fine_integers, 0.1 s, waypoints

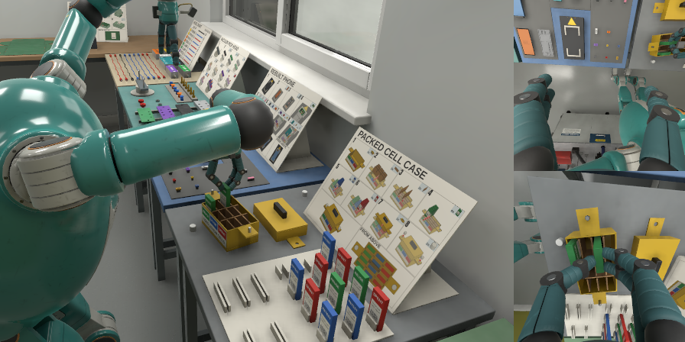R 445 56 117, 3 1 -100, 99 12 3, 6, tips 0 -12 145, 12 10 146, -12 11 146. L 370 356 405, 0 -1 -100, 0 -100 1, 126, tips 0 75 145, 12 -74 147, -12 -74 147. Base. Camera 114 -907 696, 35 81 -46, 92 -38 5
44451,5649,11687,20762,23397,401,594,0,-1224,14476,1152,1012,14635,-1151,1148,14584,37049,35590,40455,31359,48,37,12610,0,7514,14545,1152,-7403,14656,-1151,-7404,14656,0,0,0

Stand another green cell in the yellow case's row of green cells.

44444,5677,9201,20752,23403,420,0,0,988,13368,1152,-1059,13635,-1152,-517,13817,37029,35581,40474,31403,19,7,12610,0,7514,14545,1151,-7403,14656,-1152,-7404,14656,-24,-33,1
